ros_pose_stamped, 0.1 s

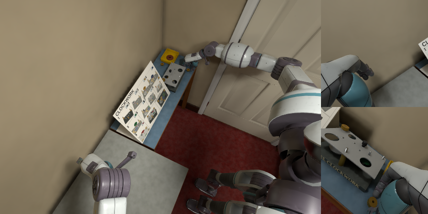R 575 -672 821, 2 0 -100, 98 18 2, 14, tips 21 34 153, 23 82 155, 9 54 93. L 595 249 1149, 0 0 -100, -100 0 0, 119, tips 21 14 152, 30 -130 154, 6 -130 154. Base. Camera 347 257 1897, 21 -43 -88, -88 -47 2
right_pose: {position: {x: 0.5748, y: -0.6725, z: 0.8208}, orientation: {x: 0.641, y: 0.768, z: 0.007, w: 0.006}}
right_gripper: {position: 0.0140}
right_thumb: {thumb_x: 0.0210, thumb_y: 0.0337, thumb_z: 0.1530}
right_index: {index_x: 0.0229, index_y: 0.0824, index_z: 0.1545}
right_middle: {middle_x: 0.0088, middle_y: 0.0539, middle_z: 0.0927}
left_pose: {position: {x: 0.5952, y: 0.2488, z: 1.1487}, orientation: {x: 0.707, y: -0.707, z: 0.000, w: 0.000}}
left_gripper: {position: 0.1190}
left_thumb: {thumb_x: 0.0214, thumb_y: 0.0136, thumb_z: 0.1519}
left_index: {index_x: 0.0299, index_y: -0.1297, index_z: 0.1536}
left_middle: {middle_x: 0.0058, middle_y: -0.1302, middle_z: 0.1545}
base: {forward: 0.0000, left: 0.0000, turn_left: 0.000}

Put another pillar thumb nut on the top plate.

right_pose: {position: {x: 0.5751, y: -0.6725, z: 0.8198}, orientation: {x: 0.641, y: 0.768, z: 0.008, w: 0.007}}
right_gripper: {position: 0.0082}
right_thumb: {thumb_x: 0.0210, thumb_y: 0.0382, thumb_z: 0.1529}
right_index: {index_x: 0.0228, index_y: 0.0785, index_z: 0.1545}
right_middle: {middle_x: 0.0080, middle_y: 0.0541, middle_z: 0.0921}
left_pose: {position: {x: 0.5954, y: 0.2486, z: 1.1488}, orientation: {x: 0.707, y: -0.707, z: 0.000, w: 0.000}}
left_thumb: {thumb_x: 0.0214, thumb_y: 0.0135, thumb_z: 0.1519}
left_index: {index_x: 0.0299, index_y: -0.1296, index_z: 0.1536}
left_middle: {middle_x: 0.0058, middle_y: -0.1301, middle_z: 0.1545}
base: {forward: 0.0001, left: 0.0000, turn_left: 0.000}
